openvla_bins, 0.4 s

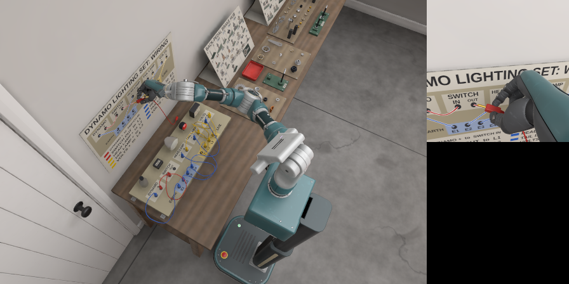R -300 -177 1252, -67 51 55, -53 -84 14, 0, tips 13 36 124, 17 58 125, 7 45 62, -10 43 56, -22 42 51. Base. Camera 1482, 2 -46 -89

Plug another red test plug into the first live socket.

153 56 71 129 112 161 1 127 128 128 128 128 128 128 128 128 128 128 128 128 128 128 128 128 128
